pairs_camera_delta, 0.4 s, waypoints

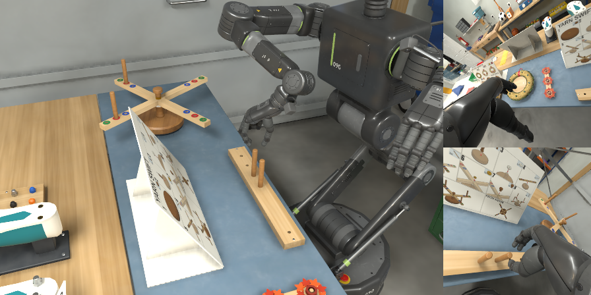R 104 -18 1239, 0 82 58, -99 -9 13, 28, tips 15 25 125, 24 68 126, 6 68 125, -10 40 66, -21 40 59. L 361 8 803, -1 82 58, 70 -41 59, 96, tips 15 12 123, 21 -106 124, 4 -106 125, -13 -107 122, -28 -104 102. Base. Camera 852, 0 -82 -58

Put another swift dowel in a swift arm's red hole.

R: position x=-2 y=+55 z=+42 rotation rx=+0.1 ry=+0.0 rz=+0.0 grip=-1 thumb thumb_x=+0 thumb_y=+0 thumb_z=+0 index index_x=+0 index_y=+0 index_z=+0 middle middle_x=+0 middle_y=+0 middle_z=+0 ring ring_x=+0 ring_y=+0 ring_z=+0 little little_x=+0 little_y=+0 little_z=+0 | L: position x=+0 y=+0 z=+0 rotation rx=-0.1 ry=+0.0 rz=+0.0 | base forward=+0 left=+0 turn_left=+0.0
